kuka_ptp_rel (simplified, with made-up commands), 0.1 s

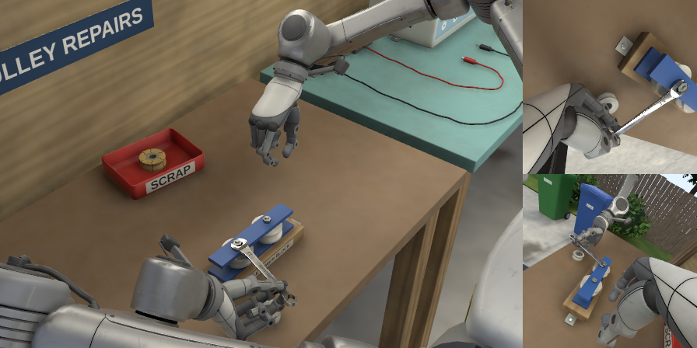R joints 102 65 -123 85 -13 57 89, 603 -206 132, -14 6 -99, -2 100 6, 10, tips 17 32 122, 18 70 124, 7 47 80, -11 44 71. L joints 98 56 -130 120 -3 21 -119, 437 6 70, -34 -94 -11, -3 -11 99, 0, tips 17 -43 134, 27 -56 136, 7 -57 135, -11 -46 60. Torso joints 670. Base. Camera 10 575 861, 50 -61 -61, -77 -64 1

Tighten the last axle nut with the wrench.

L: PTP_REL {A1 0.19, A2 -0.49, A3 -0.24, A4 -2.90, A5 -1.09, A6 4.74, A7 -1.57}
